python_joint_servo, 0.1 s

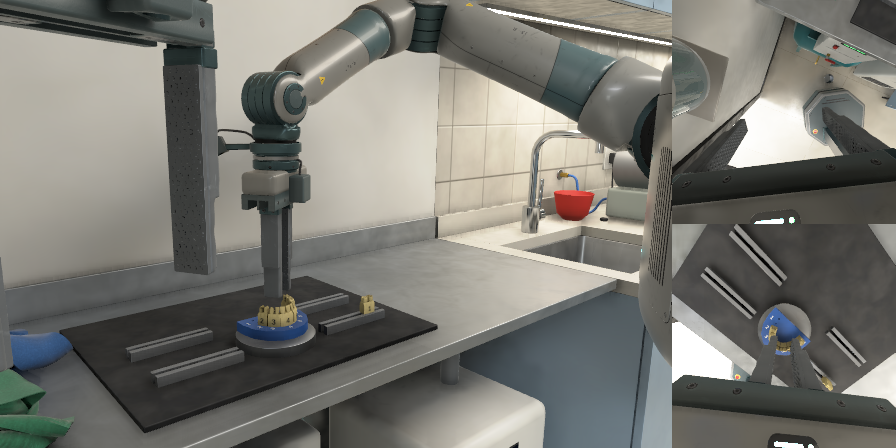R joints 119 15 -124 100 -64 63 65, 587 -47 95, 1 0 -100, 10 -100 0, 23. L joints -5 127 12 118 125 -78 30, 430 437 253, 0 0 -100, 0 -100 0, 128. Torso joints 692. Base. Camera 233 643 336, 35 -92 -19, -93 -36 0
right.servo_j([2.076, 0.267, -2.158, 1.743, -1.125, 1.098, 1.128])
right.gripper.move(0.023)
left.servo_j([-0.084, 2.210, 0.215, 2.066, 2.185, -1.362, 0.529])
left.gripper.move(0.128)
torso.move(0.692)
base.move(0.000, 0.000, 0.000)

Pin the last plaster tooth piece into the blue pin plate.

right.servo_j([2.088, 0.404, -2.138, 1.913, -1.205, 1.120, 0.826])
